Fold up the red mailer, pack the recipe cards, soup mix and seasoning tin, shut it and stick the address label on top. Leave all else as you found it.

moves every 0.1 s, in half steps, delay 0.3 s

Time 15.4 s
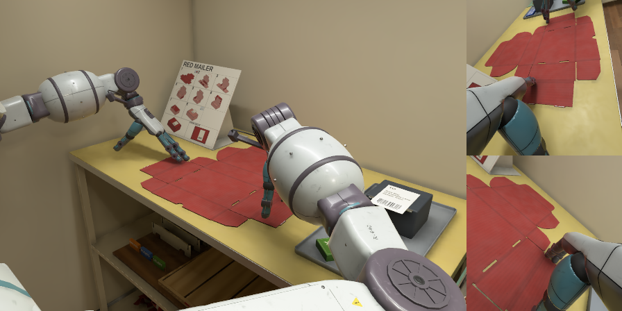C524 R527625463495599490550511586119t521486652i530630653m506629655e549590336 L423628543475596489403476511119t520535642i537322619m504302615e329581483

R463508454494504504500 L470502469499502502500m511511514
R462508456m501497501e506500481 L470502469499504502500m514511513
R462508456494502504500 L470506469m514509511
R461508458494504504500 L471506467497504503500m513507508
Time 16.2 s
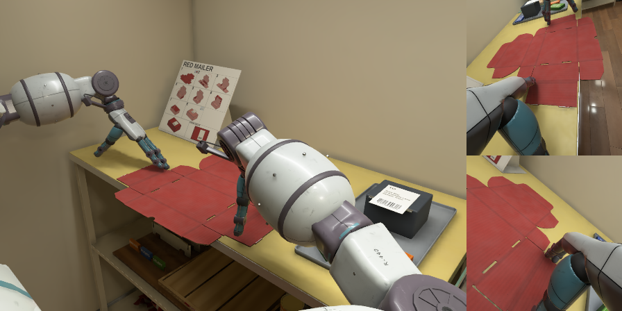C524 R511625444494599490554511584119t521486652i530630653m506630655e552591326 L411627529476597490404478515119t520535642i537322619m515311627e311581477

R471508467 L478504476m486499497
R482504477 L485502487m487498496
R494478494495500503500 L501480504499504504500m494501499
R498450506496498501500 L516458522499506502500m503504504
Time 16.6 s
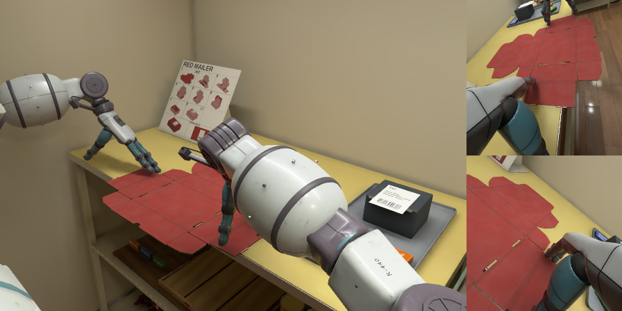C524 R503625436494599491555511582119t521486652i530630653m506631655e553591323 L405627523476597490404478517119t520535642i537322619m502310624e304580473

R485446518499490491500m499500500 L535466545497514495500m510503504e559496530
R468464525498482480500m500502499 L548490564495524490500m509500502
R455484529498478474500m500503499 L553506575494528485500m505500501
R450498530501476473500e484472556 L555512577496530486500m502499500
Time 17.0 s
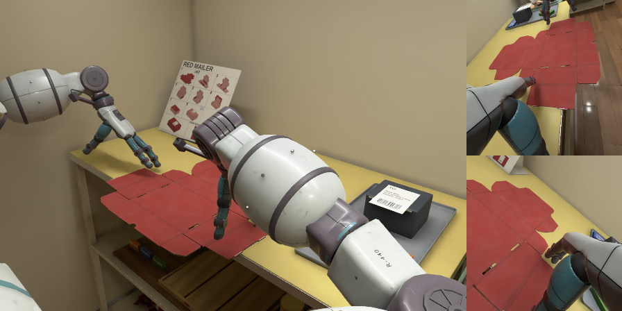C524 R501617436496599489553511584119t521486652i530630653m506627655e553587327 L408622527476597491405479523119t520535642i537322619m501311625e310579476

R449502527501474473500e482472553 L553512575496532486500
R451500526501474473500e480476553 L555508571496530486500
R454502523502476473500e480480548 L551508568498528487500
R457504522502478475500 L546510564500526487500
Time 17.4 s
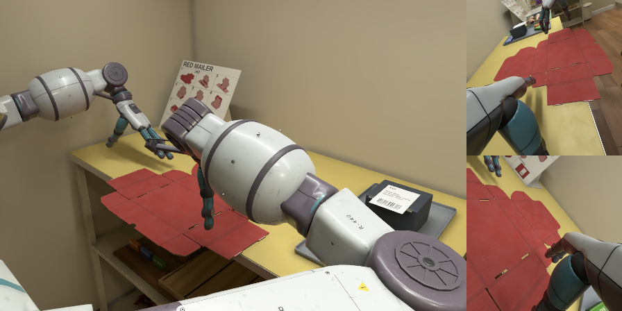C524 R492615443518598490539502592119t521486652i530630653m506630655e549581339 L419623543485598490411491545119t520535642i537322619m506310625e332583484

R460502520501478477500 L541508554499522489500
R462502519501480479500 L534506545500518494500
R462502519501480479500 L527506534501514496500
R457504522501478477500e479476539 L515502518503508499500
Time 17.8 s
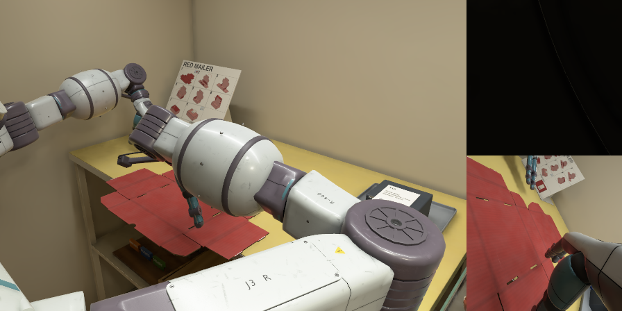C524 R483616448538592496522496597119t521486652i530630653m506630654e545576349 L430625557494599489421502561119t520535642i537322619m506310626e361582488

R452504524502476473500 L504500506
R448502525501474471500
R448504525501474473500
R452506524501474473500
